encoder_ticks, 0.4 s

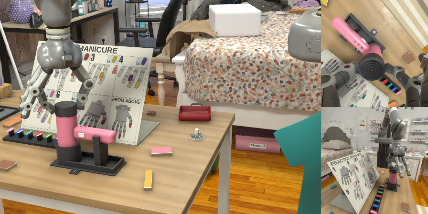R joints -28 63 -6 63 -8 63 -44, 689 299 170, 1 3 -100, 68 73 3, 51, tips 0 -44 176, 30 102 173, 0 30 178, -30 102 173. Torso joints 884. Base. Camera -9 1156 558, 41 -84 -35, -90 -43 -2
1734,2766,1977,2761,1953,2767,1542,51,0,-44,176,30,102,173,0,30,178,-30,102,173,884,0,0,2048

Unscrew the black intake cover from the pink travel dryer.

1801,2772,2093,2746,1818,2787,1067,36,0,-19,169,30,95,176,0,-9,162,-30,99,175,884,0,0,2048
